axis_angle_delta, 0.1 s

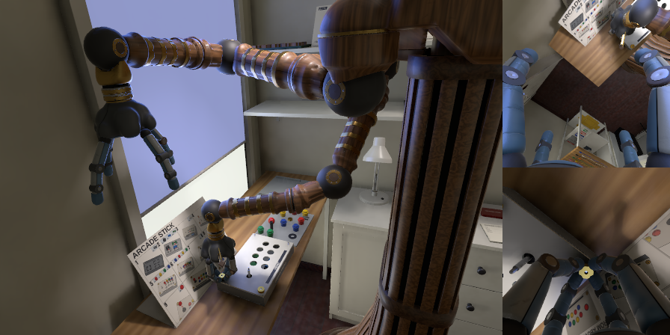R 526 230 918, 0 0 -100, 100 -7 0, 18, tips 0 -19 179, 19 0 179, 0 19 179, -19 -2 179. L 526 488 1449, 0 0 -100, 0 -100 0, 195, tips 0 110 179, 110 0 179, 0 -110 179, -110 0 179. Base. Camera -27 913 1722, 45 -80 -39, -88 -47 -7

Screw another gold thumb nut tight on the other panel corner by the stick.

right position: 0.1 -0.2 0.0; rotation: -0.01 0.00 -1.00 25.5; gripper: 0.3; thumb: 0.0 0.8 -0.4; index: -1.1 0.2 -0.6; middle: -0.5 -1.2 -0.6; ring: 1.4 0.2 -0.7
left position: 0.0 -0.1 0.0; rotation: 0.77 -0.64 -0.05 0.1
